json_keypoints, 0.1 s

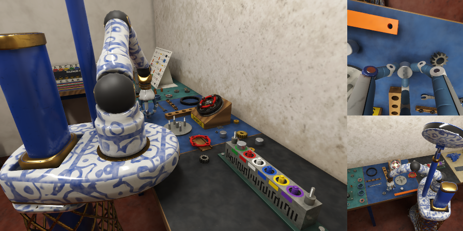R 74 526 44, 0 -1 -100, 1 100 -1, 26, tips 0 -21 144, 18 10 144, -17 11 144. Base. Camera 216 -542 509, 0 91 -41, 100 -2 -4
{"arm": {"points": [74.1, 527.1, 164.3, 74.2, 503.1, 44.5, 74.6, 548.6, 44.0], "thumb": [0.0, -21.5, 144.3], "index": [17.9, 10.4, 144.2], "middle": [-17.1, 10.5, 144.2]}, "base": [0.0, 0.0, 0.000]}

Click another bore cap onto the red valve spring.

{"arm": {"points": [91.6, 507.2, 194.9, 91.7, 490.3, 75.1, 92.0, 521.2, 74.7], "thumb": [0.0, 10.2, 124.1], "index": [-19.2, -11.6, 112.1], "middle": [19.7, -11.4, 111.2]}, "base": [-0.1, 0.2, 0.000]}
